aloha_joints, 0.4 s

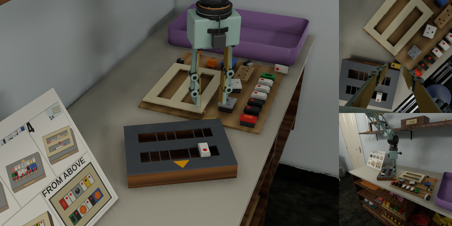R joints 4 54 80 0 46 50, 947 -60 110, 0 1 -100, -81 -58 0, 59. Torso joints 176. Base. Camera 614 936 758, 35 -75 -56, -91 -41 -1
[0.067, 0.948, 1.402, 0.008, 0.794, 0.878, 0.34, 0.176, 0.000, 0.000, 0.000]

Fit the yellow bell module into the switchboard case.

[0.070, 0.974, 1.406, -0.002, 0.766, 1.023, 0.34, 0.176, 0.000, 0.000, 0.000]
